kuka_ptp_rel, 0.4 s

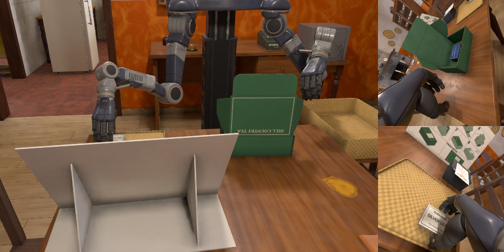R joints 31 32 26 84 15 -91 -50, 455 -504 785, 0 0 -100, 100 -7 0, 65, tips 15 6 124, 21 87 126, 4 87 125, -13 88 122, -28 88 109. L joints 66 44 -56 117 60 -89 -32, 456 234 911, 26 10 -96, -63 77 -9, 30, tips 15 -24 124, 21 -69 125, 4 -70 125, -13 -70 121, -27 -72 109. Torso joints 499. Base. Camera 1495 -330 1304, -90 10 -43, 11 99 0

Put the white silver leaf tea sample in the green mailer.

R: PTP_REL {A1 -0.09, A2 -0.43, A3 0.04, A4 -0.30, A5 0.15, A6 0.68, A7 -0.17}
R: GRIP(52.6)
R: SET_thumb({thumb_x 0.2, thumb_y 5.3, thumb_z 0.0})
R: SET_index({index_x -0.1, index_y -7.8, index_z 0.0})
R: SET_middle({middle_x 0.1, middle_y -7.7, middle_z 0.0})
R: SET_ring({ring_x 0.1, ring_y -8.0, ring_z 0.0})
R: SET_little({little_x 0.1, little_y -7.2, little_z -0.2})
L: GRIP(30.1)
